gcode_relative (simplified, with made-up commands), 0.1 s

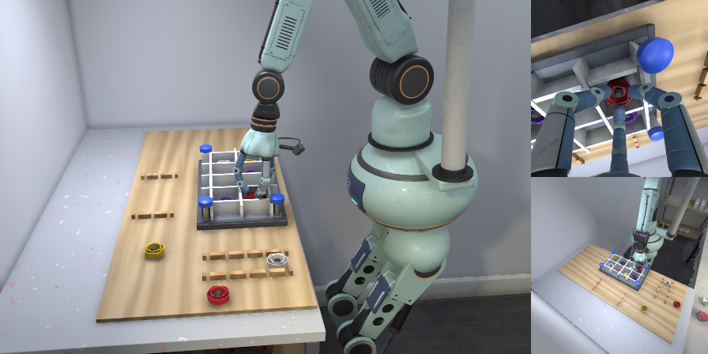R 354 111 73, 14 13 -98, 70 69 19, 27, tips 0 -21 146, 19 11 147, -19 11 147. Base. Camera 453 1255 685, -9 -89 -45, -99 11 0

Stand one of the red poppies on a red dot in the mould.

G91 G1 X-0.2 Y-0.2 Z-1.2 A0.0 B0.0 C0.0 S12.1
